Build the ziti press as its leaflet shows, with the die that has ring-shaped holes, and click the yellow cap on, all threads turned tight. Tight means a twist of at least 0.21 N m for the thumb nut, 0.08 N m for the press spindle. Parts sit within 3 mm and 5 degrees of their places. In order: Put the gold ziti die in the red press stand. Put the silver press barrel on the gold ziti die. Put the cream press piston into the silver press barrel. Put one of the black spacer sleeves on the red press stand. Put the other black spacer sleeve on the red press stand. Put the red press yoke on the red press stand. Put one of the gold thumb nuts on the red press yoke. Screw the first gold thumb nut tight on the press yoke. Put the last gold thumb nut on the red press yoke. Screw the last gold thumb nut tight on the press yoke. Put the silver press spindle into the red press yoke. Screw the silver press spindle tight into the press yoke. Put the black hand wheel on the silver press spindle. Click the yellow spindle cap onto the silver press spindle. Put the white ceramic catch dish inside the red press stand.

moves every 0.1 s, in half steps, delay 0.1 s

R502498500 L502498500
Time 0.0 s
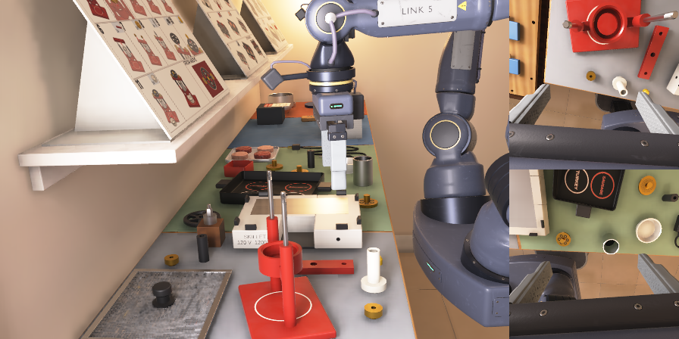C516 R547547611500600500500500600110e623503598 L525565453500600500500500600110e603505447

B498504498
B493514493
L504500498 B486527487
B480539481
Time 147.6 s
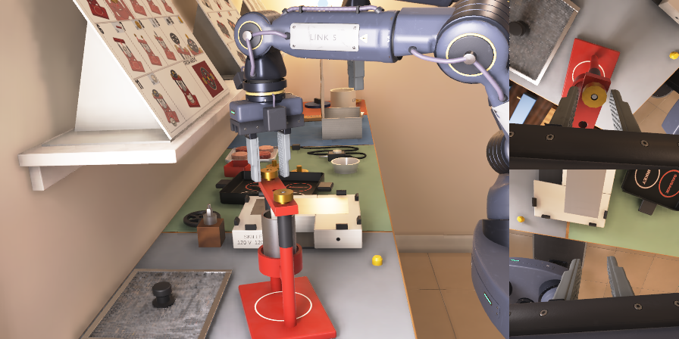C516 R551549561500600500487500599032e628505567 L501570471500600500584500554040e571515436

L502498500500392500500
L502500500500392500500
L502500500500392500500
L501500498500394500500
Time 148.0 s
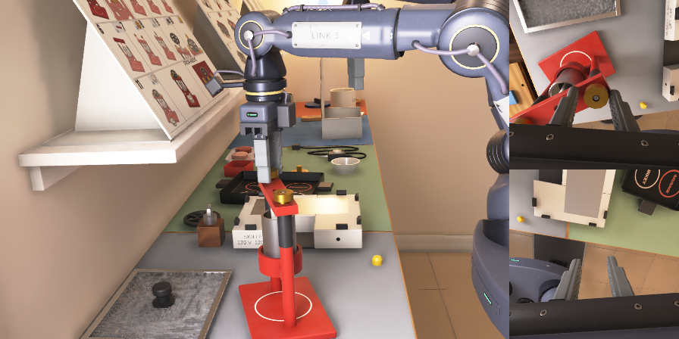C516 R551549561500600500487500599032e628505567 L501570471500600500520500598040e573514440

L502498500500392500500
L504498499502392500500
L503498497500392500500
L501498498500392500500
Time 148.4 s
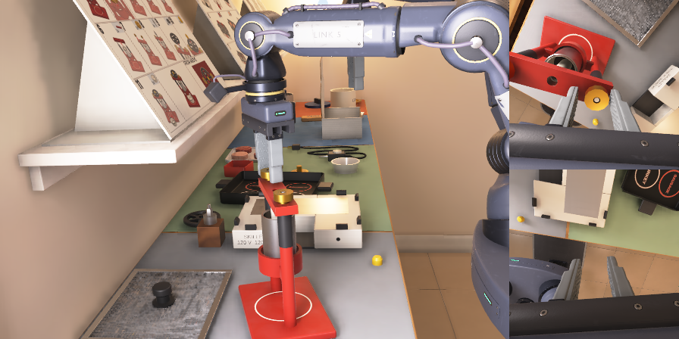C516 R551549561500600500487500599032e628505567 L501570471500600500444500583040e574513443

L502498500500392500500
L502498500500392500500
L501498498500390500500
L502500500500394500500
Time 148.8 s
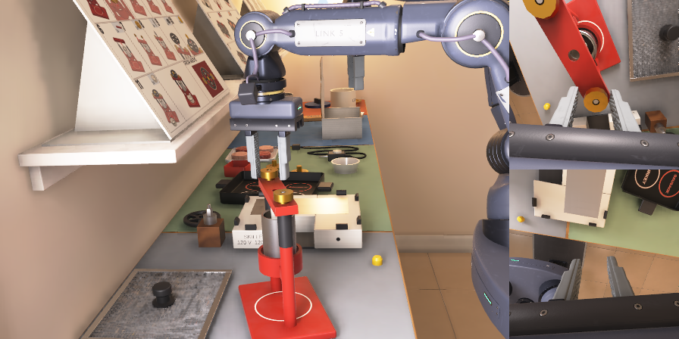C516 R551549561500600500487500599032e628505567 L501570471500600500402500518040e576513447

L502500500500392502500
L502498500500392500500
L503498497500392500500
L501500498500414500500
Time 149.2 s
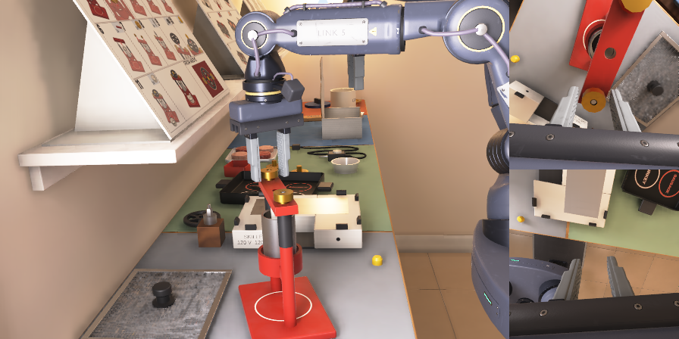C516 R551549561500600500487500599032e628505567 L501570471500600500419500442040e577513451

L502498500500458500500
L502498500
hold
hold
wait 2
